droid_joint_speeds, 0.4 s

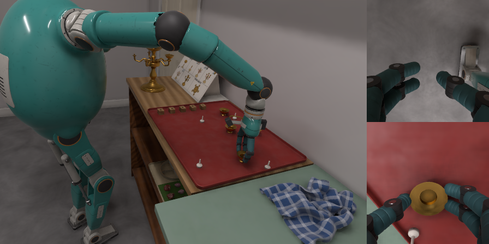R joints 52 100 -87 65 124 -58 -77, 292 -717 857, 1 0 -100, 72 70 1, 40, tips 0 -29 146, 12 28 147, -12 28 147. L joints 24 44 -97 71 -158 27 -8, 131 330 428, 1 0 -100, 0 -100 0, 20, tips 0 19 146, 12 -18 147, -12 -18 147. Torso joints 487. Base. Camera -337 -1010 1314, 64 60 -48, 71 -70 8

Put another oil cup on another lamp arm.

[0.06, 0.09, 0.05, 0.05, -0.05, -0.10, 0.03, 0.81, 0.000, 0.006, -0.001, 0.000, -0.006, -0.002, 0.000, -0.009, -0.002, 0.00, 0.00, 0.00, 0.00, 0.00, 0.00, 0.00, 0.84, 0.000, 0.000, 0.000, 0.000, 0.000, 0.000, 0.000, 0.000, 0.000, 0.000, 0.000, 0.000, 0.000]
